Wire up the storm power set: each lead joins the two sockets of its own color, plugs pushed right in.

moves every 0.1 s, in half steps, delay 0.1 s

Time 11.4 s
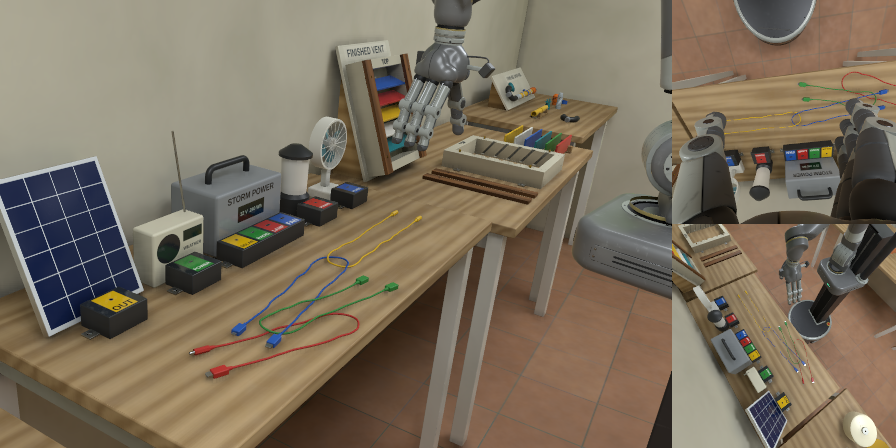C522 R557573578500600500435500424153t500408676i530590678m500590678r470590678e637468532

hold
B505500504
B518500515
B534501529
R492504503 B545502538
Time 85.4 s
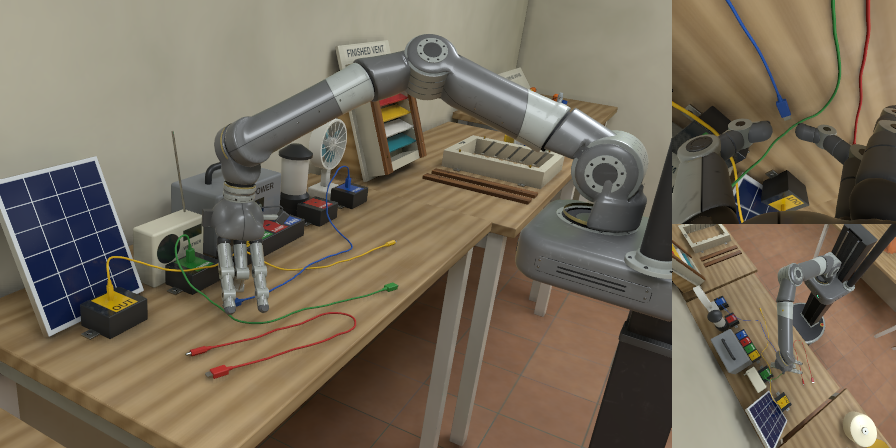C522 R461648534496600493545495411028t500473658i530624658m500524660r470623659e548542577

R514526506500444500500
R512532505498456501500
R510540506499474498500
R505536502499488498500
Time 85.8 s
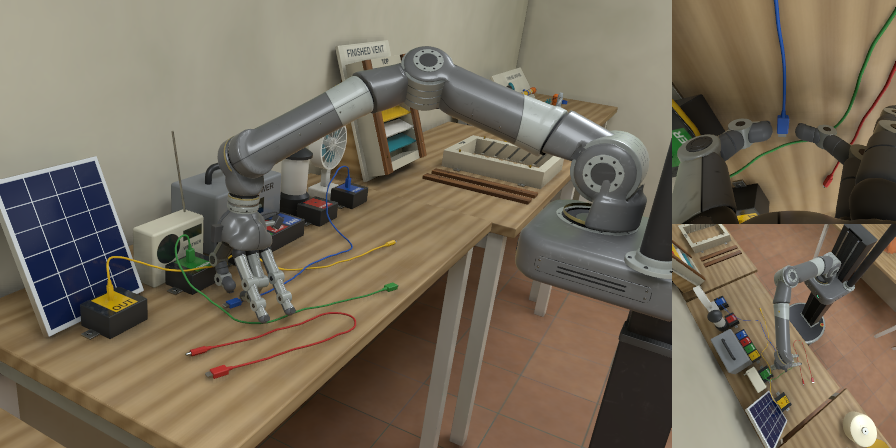C522 R464655536499600491572495430028t500473658i530623658m500524660r470623659e548549581

R502524499t500505500m500496500r500502498
R502512499m500495500
R502508499500500500500m500495500
Rt500503501m500495500
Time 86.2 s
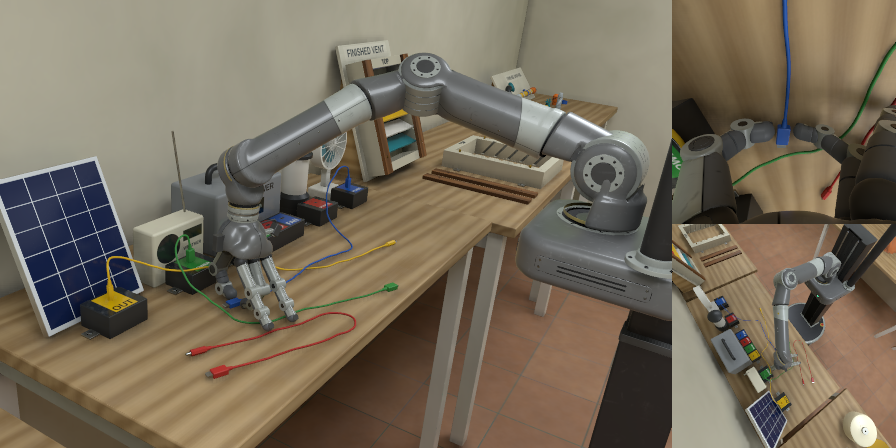C522 R464658536499600492573495432020t500477657i530623658m500520660r470622659e547550581

Rm500495500
Rt500502501m500495500
Rt500503501m500495500
Rt500502499m500493497r500502498
Rt500512494i500498502m500479487r500499501
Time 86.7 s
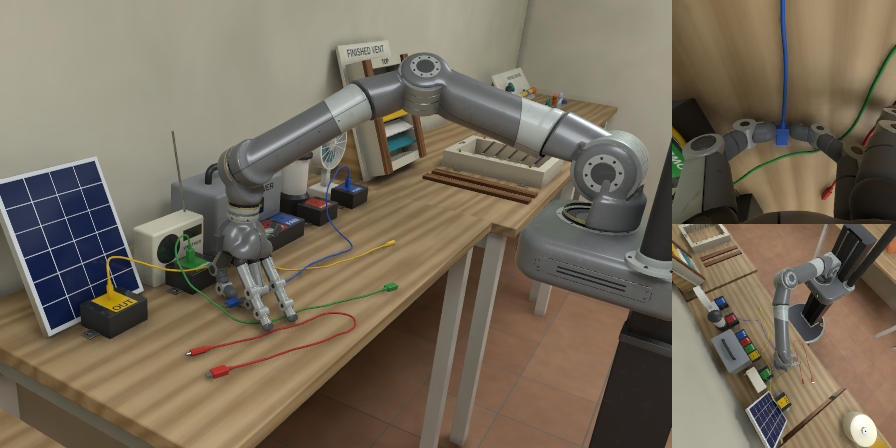C522 R464658536498600492573496432014t500479657i530623658m500516661r470622659e547550581

Rt500520487i500494505m500468475r500496504
Rt500522486i500491508m500466473r500492506
R504500498t500524486i500491507m500465473r500491507
R504492498i500492506m500464472r500492506e503500505
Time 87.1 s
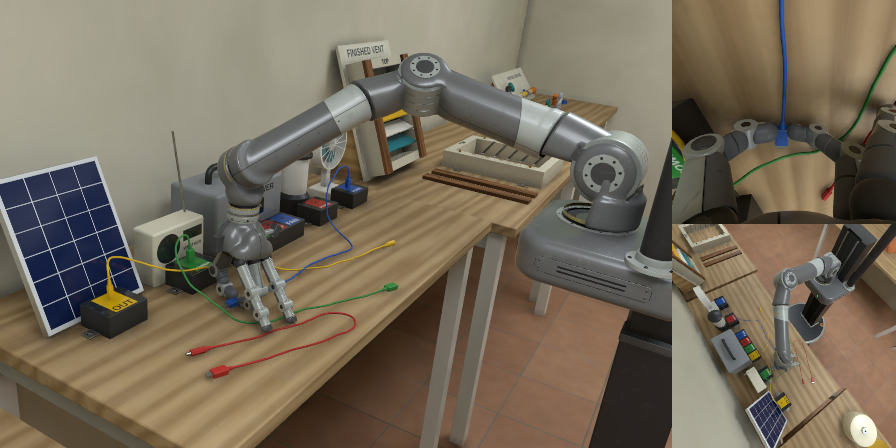C522 R464658536499600492573495432011t500480656i530618663m500514659r470617664e547550581

R500482500i500493505r500492505e503498505
R500476500t500524485i500496503m500463471r500493505
R500468500i500499501r500494504
R500464500r500494504
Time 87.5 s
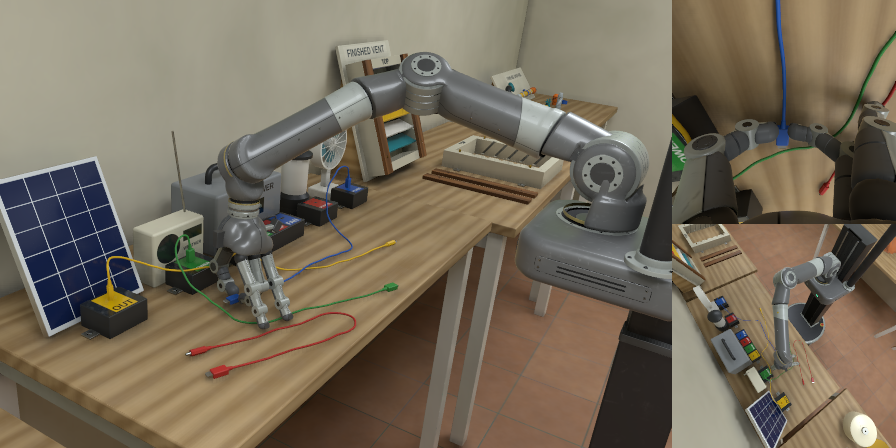C522 R464655536499600491573495432010t500481657i530608671m500515660r470608670e548550581

R498466501t500523485m500462470r500499501
R500472500
R500484500r500501499
Rr500501499
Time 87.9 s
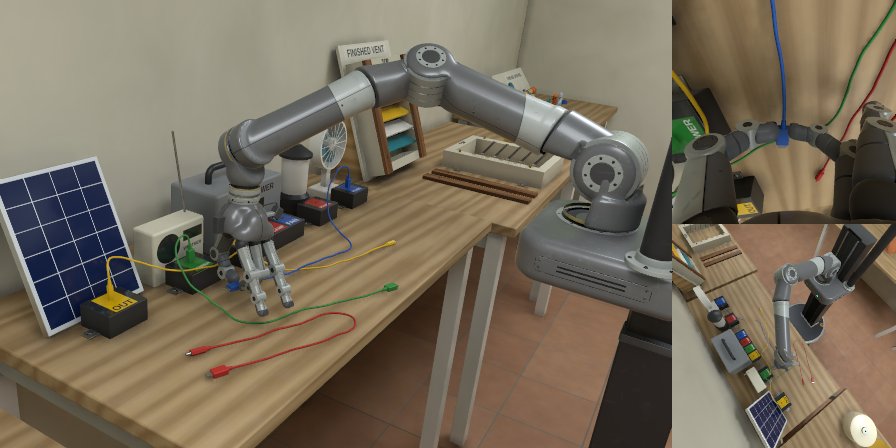C522 R464647535499600491573495432010t500482657i530608670m500515660r470606671e549545581

hold
Rr500498501
R501496502
R504472507500498500500r500496502
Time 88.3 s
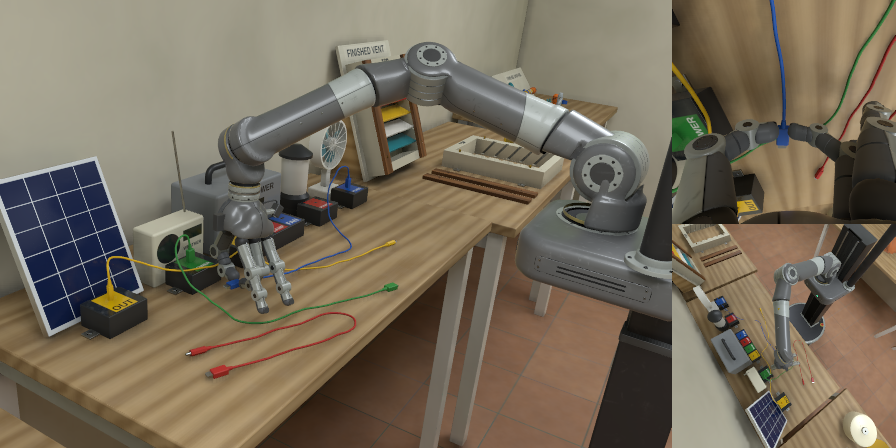C522 R464647536499600491573495432010t500482657i530608670m500515660r470605672e549545581

R506444515500494500500
R508418523500484500500r500497502
R510404527502472499500r500496502
R511402533508456494500e513470500
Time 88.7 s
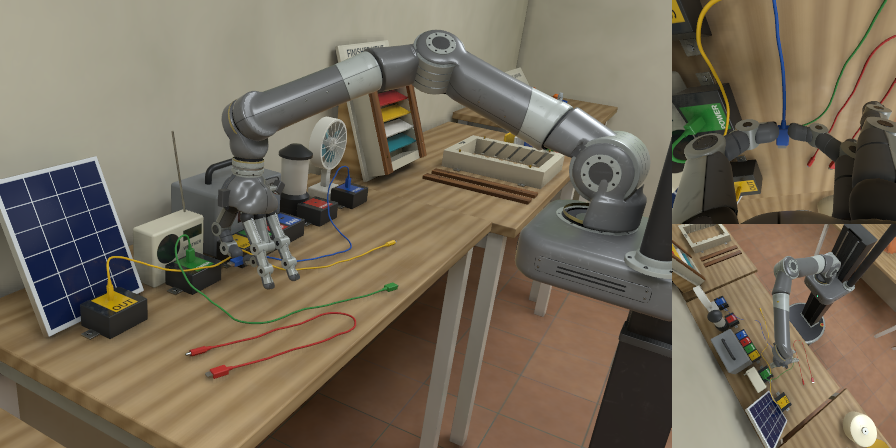C522 R466633539499600491579495438010t500482657i530608670m500515660r470602674e553539583

R512408539517446489500r500499500e500478484
R515428549526442486500r500499500e496480475
R521452557535442486500r500498500e498480474
R524472562540442490500
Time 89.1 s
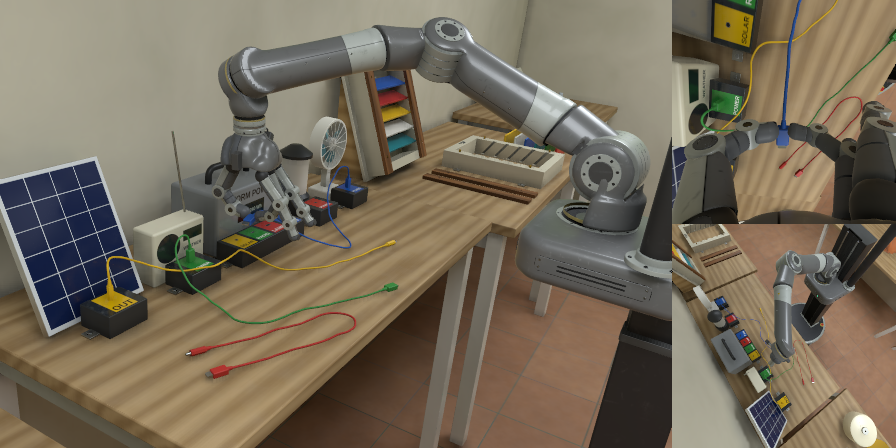C522 R469616549507599507596495474010t500482657i530608670m500515660r470599675e555533581

R524488562544444493500r500496501
R524498562546446496500
R526504561546446501500e526476520
R528504562547446507500e535476531
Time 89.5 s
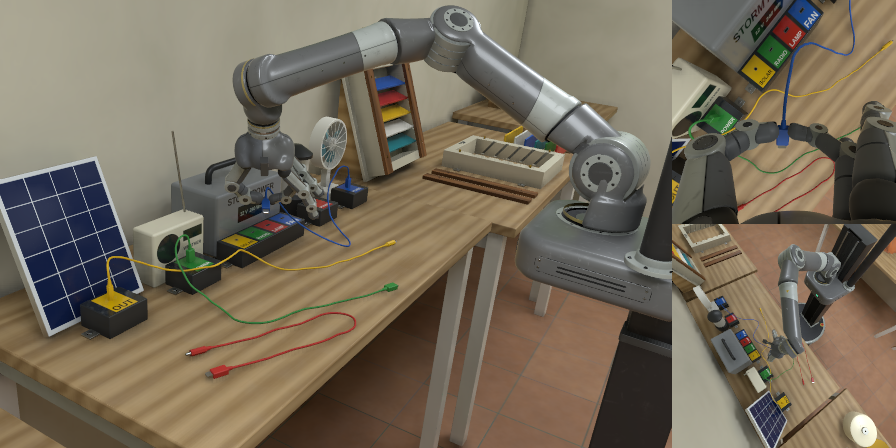C522 R475613565498589545598493519010t500482657i530608670m500515660r470594676e559526582

R528506562547446511500e542474536
R528504560547448516500e547476541
R528506560544450519500e550482546
R528506560542454523500e550488548
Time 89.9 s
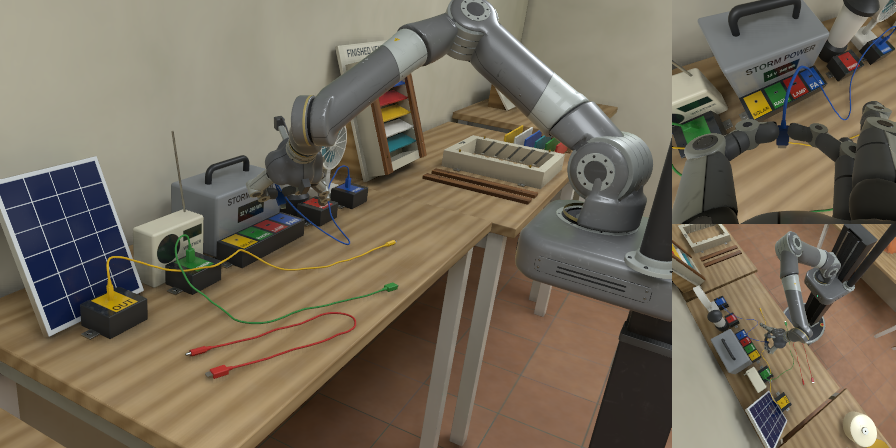C522 R480614580466567566584491553010t500482657i530608670m500515660r470594676e570521591

R528506560538456525500e551496550
R524506558532462526500e550506551
R523506556528466526500e546514552
R521506557525468525500e546522552
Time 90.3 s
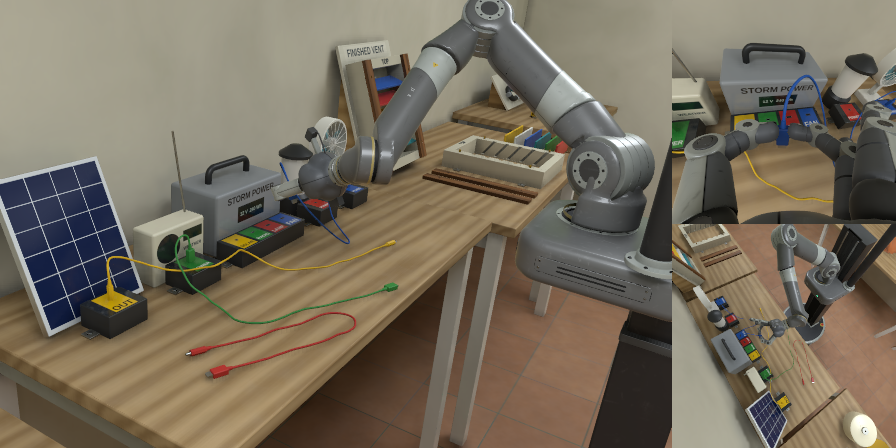C522 R485614592436541565567489573010t500482657i530608670m500515660r470594676e580522603

R522506563524470528500e540516542
R525508573525474530500e528508526
R522510579523476531500e515514519
R508528587519484526500e506546533
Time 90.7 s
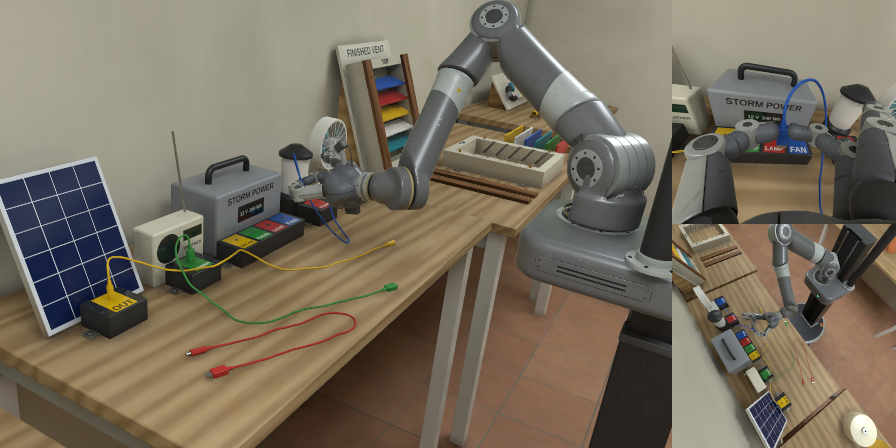C522 R489616607418515555554487584010t500482657i530608670m500515660r470594676e587525609

R489546590514492522500e496576543
R472558571508498511500
R463558545
R463546524
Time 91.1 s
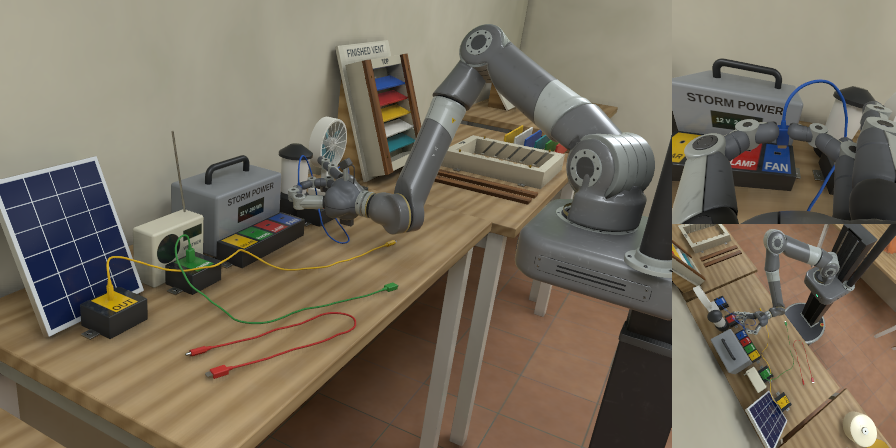C522 R486625622415503552552487585010t500482657i530608670m500515660r470594676e586536615

R470534516500500500500
R484518508
hold
hold
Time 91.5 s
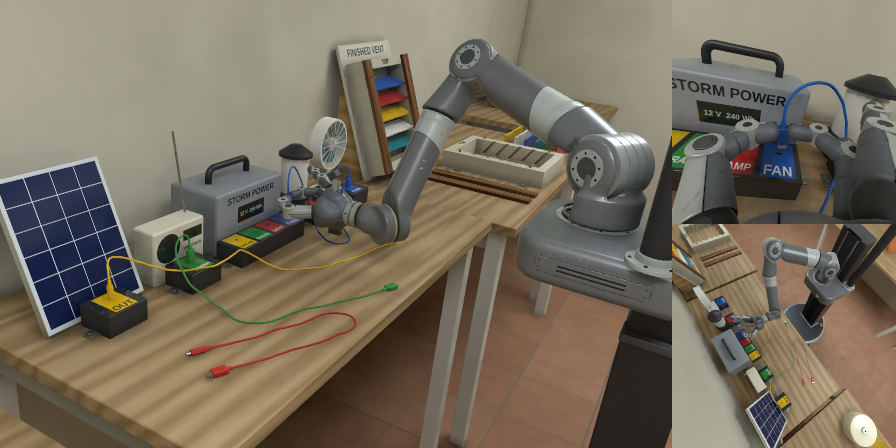C522 R481632625415503552552487585010t500482657i530608670m500515660r470594676e581544616

R500500500
hold
R496504502499500498500
R493512504498502496500
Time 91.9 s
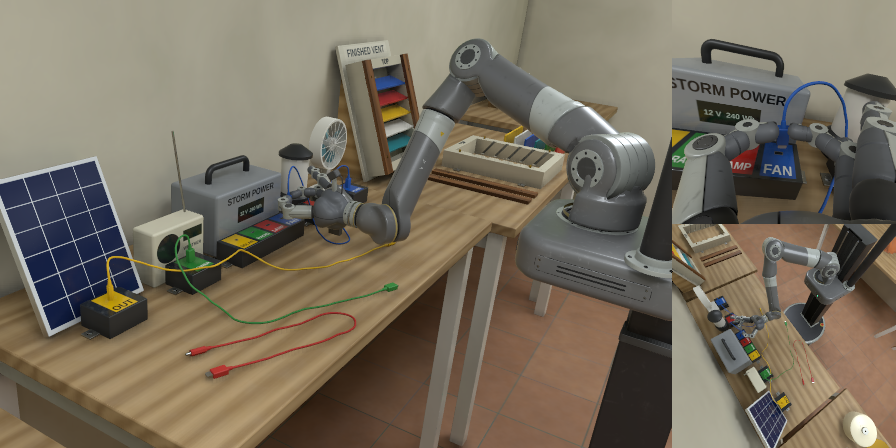C522 R481632625415503552552487585010t500482657i530608670m500515660r470594676e581544616

R488522504497502495500
R487526505497502495500
R489522508498502496500
R489518508
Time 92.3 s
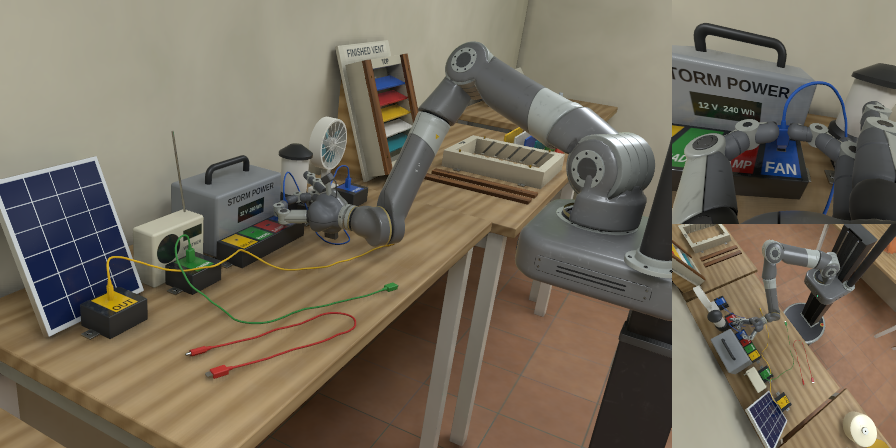C522 R478637626416507554553487584010t500482657i530608670m500515660r470594676e579547615

R491514505
R494508506
R497506504
R500506500
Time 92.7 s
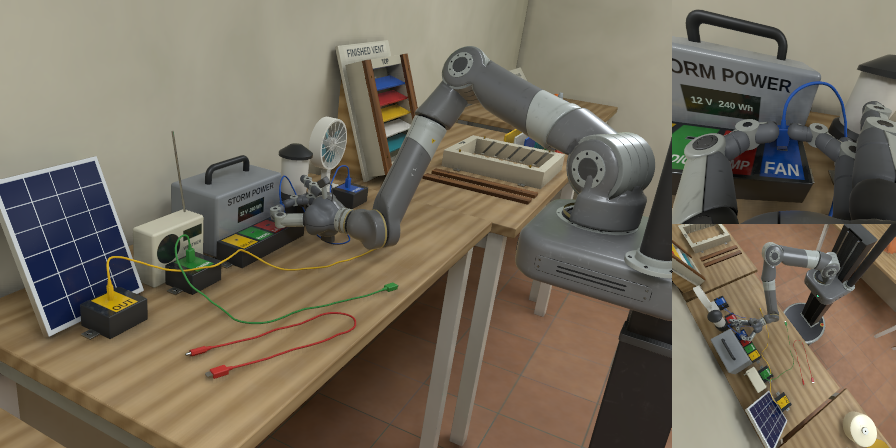C522 R477639627416507554553487584010t500482657i530608670m500515660r470594676e578549615

R500506500
hold
hold
R500510500
R501516502
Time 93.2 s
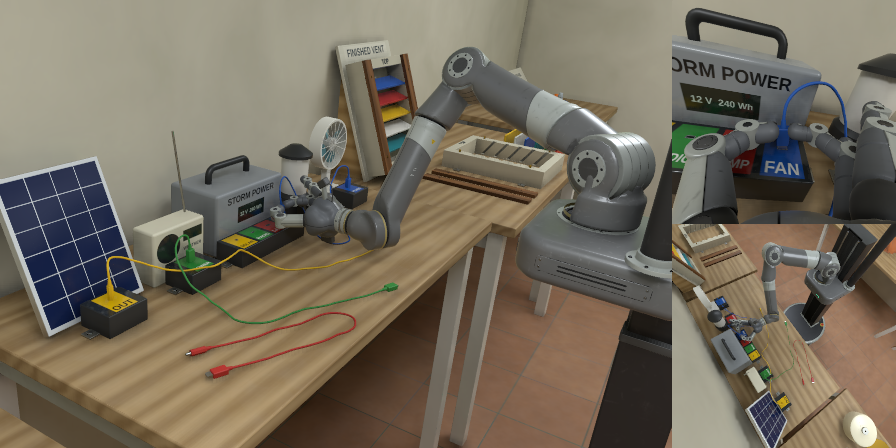C522 R477639627416507554553486584010t500482657i530608670m500515660r470594676e578549615

R501520502497500499500
R501522502
R501522502
R501524502
